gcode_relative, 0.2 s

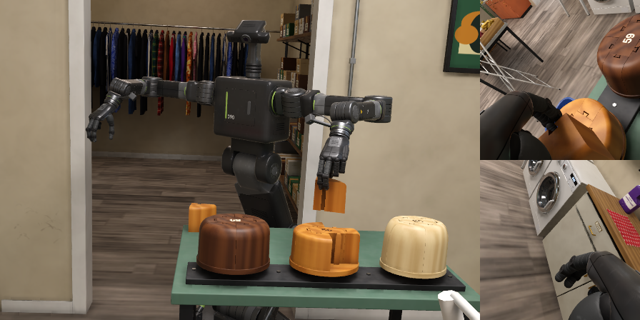R 419 -420 263, 0 0 -100, 100 0 0, 70, tips 15 4 124, 24 89 125, 6 89 125, -10 41 66, -22 39 59. L 400 590 265, -2 -1 -100, -96 -26 2, 44, tips 16 -18 124, 23 -78 125, 7 -76 125, -10 -43 56, -22 -42 51. Base. Camera 1750 1302 623, -78 -60 -20, -61 79 5

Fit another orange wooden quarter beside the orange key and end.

T1 G91 G1 X0.0 Y0.0 Z0.0 A0.0 B0.0 C0.0 S70.2
T2 G91 G1 X-2.0 Y18.8 Z-6.0 A0.0 B-0.2 C7.8 S29.1
